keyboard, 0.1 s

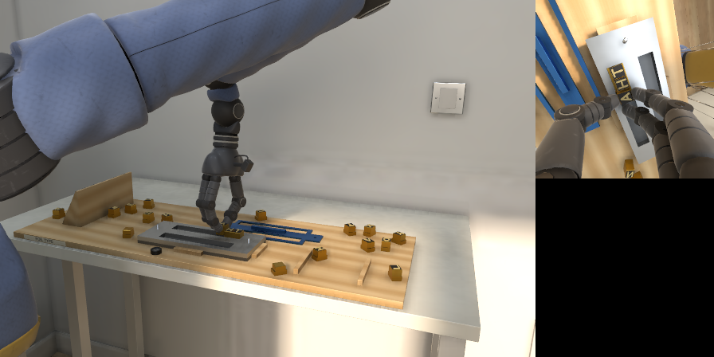R -109 387 1055, -6 98 -18, -68 -17 -71, 9, tips 0 -19 176, 15 19 178, -15 6 177. Base. Camera 447, 0 26 97, 100 -1 0

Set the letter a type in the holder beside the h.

> f1 i2 x9
